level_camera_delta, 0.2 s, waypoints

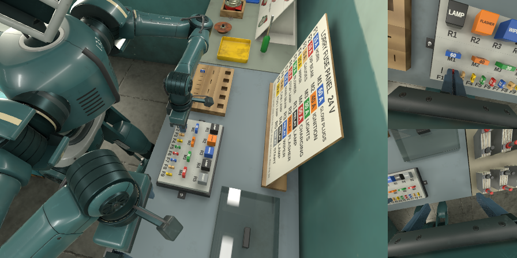R -112 475 110, 1 100 0, -21 0 -98, 110. L -46 677 476, 1 100 0, -23 0 -97, 4. Base. Camera 726, -1 82 57, 100 2 0

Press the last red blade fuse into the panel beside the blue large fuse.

R502501500500500500500 L500515500500500500496 B500500500
